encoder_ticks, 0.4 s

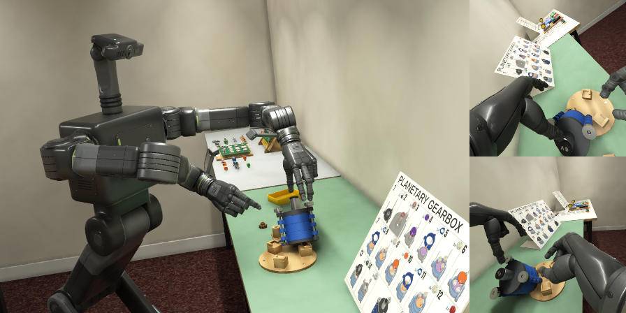R joints 93 0 -115 117 -158 114 3, 440 58 153, 72 41 -56, 61 -75 23, 10, tips 15 29 125, 15 65 126, 7 44 75, -10 40 66, -21 39 60. L joints 87 44 -81 97 79 -54 13, 550 109 182, 7 -8 -99, -73 67 -11, 96, tips 15 12 123, 24 -106 124, 7 -106 126, -10 -40 66, -22 -39 60. Torso joints 294. Base. Camera 1139 -1040 628, -55 80 -24, 84 53 -12
3106,2044,735,3379,252,3347,2081,10,15,29,125,15,65,126,7,44,75,-10,40,66,-21,39,60,3041,2543,1128,3154,2942,1438,2198,96,15,12,123,24,-106,124,7,-106,126,-10,-40,66,-22,-39,60,294,0,0,2048

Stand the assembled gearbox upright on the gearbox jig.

3174,2060,693,3449,289,3325,2140,10,15,30,125,15,64,126,7,44,75,-10,40,66,-21,39,60,2986,2677,1159,3268,2945,1556,2166,96,15,12,123,24,-105,125,7,-106,125,-10,-40,66,-21,-39,60,293,0,0,2048
